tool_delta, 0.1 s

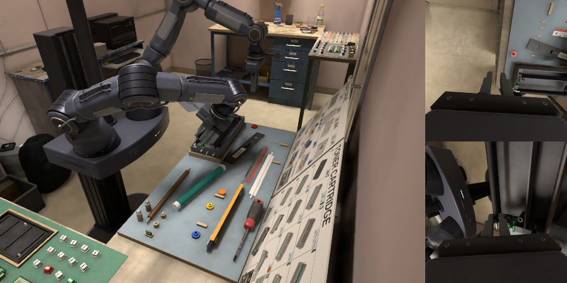R -58 547 870, -53 82 21, 74 57 -36, 11. L 165 470 1115, 0 100 -1, -41 -1 -91, 18. Base. Camera 636, -1 55 83, 100 2 0

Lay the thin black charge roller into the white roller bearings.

R500501502501500500496 L500500500 B500500500
